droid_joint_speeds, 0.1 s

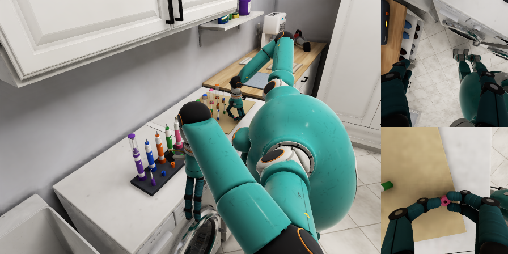R joints 54 124 -78 132 -87 47 56, 238 -473 25, 1 0 -100, -85 53 -1, 9, tips 0 -14 129, 12 12 130, -12 11 130. L joints 70 112 -20 136 -50 100 -34, 246 312 277, 0 1 -100, 0 -100 -1, 126, tips 0 75 145, 12 -74 147, -12 -74 147. Torso joints 466. Base. Camera 120 717 772, 27 -79 -55, -96 -27 -7

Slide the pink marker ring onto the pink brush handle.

[0.00, 0.02, 0.01, 0.01, 0.01, 0.00, -0.01, 0.96, 0.000, 0.000, 0.000, 0.000, 0.000, 0.000, 0.000, 0.000, 0.000, 0.00, 0.02, 0.00, 0.00, 0.00, -0.01, -0.02, 0.00, 0.000, 0.000, 0.000, 0.000, 0.000, 0.000, 0.000, 0.000, 0.000, 0.000, 0.000, 0.000, 0.00]
